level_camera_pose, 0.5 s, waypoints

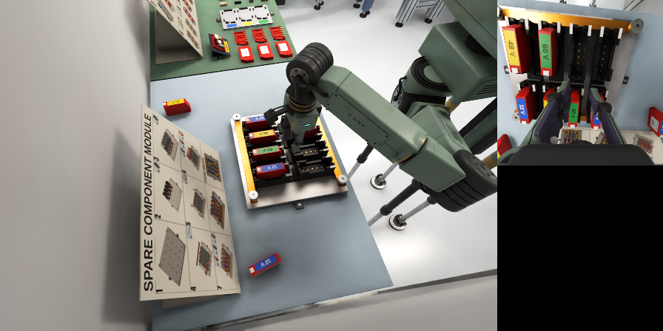R 111 600 413, 0 100 0, 27 0 -96, 32. Base. Camera 1596, -1 87 49, 100 2 0
R528650353500600500527500404032 B500500500

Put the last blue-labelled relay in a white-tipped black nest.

R514654304500600500539500408032
